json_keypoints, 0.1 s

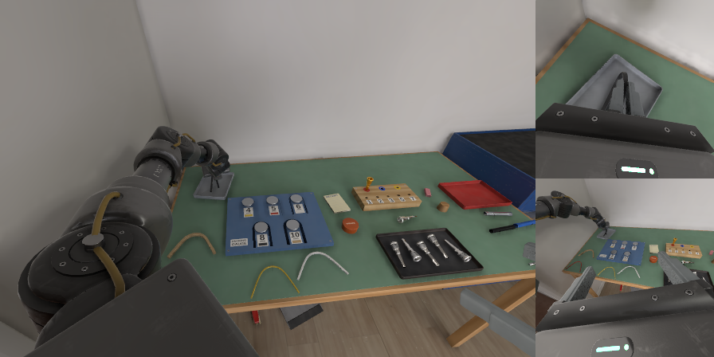R 411 -25 1281, 33 88 -35, 95 -30 13, 110. L 516 857 918, 27 69 -67, 93 -37 -1, 6. Camera 110 63 1532, 54 58 -60, 73 -68 0
{"right": {"points": [371.6, -130.5, 1322.3, 349.2, -5.4, 1272.6, 472.1, -44.4, 1289.2]}, "left": {"points": [483.6, 773.9, 998.0, 528.5, 852.1, 917.8, 504.3, 861.8, 917.9]}}

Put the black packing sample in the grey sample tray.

{"right": {"points": [371.2, -130.6, 1322.4, 348.8, -5.5, 1272.7, 471.7, -44.3, 1289.3]}, "left": {"points": [498.4, 770.9, 971.6, 540.7, 850.3, 891.5, 522.1, 857.8, 891.6]}}
